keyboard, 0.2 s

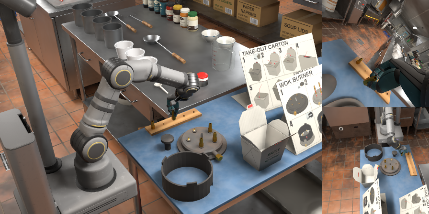R 8 906 1326, 0 100 0, -52 1 85, 7, tips 14 29 104, 20 51 105, 6 47 106. Base. Camera 1906, -3 55 83, 100 5 0

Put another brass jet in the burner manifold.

> d24 r4 s34 q18 x7 middle -1 0 -1
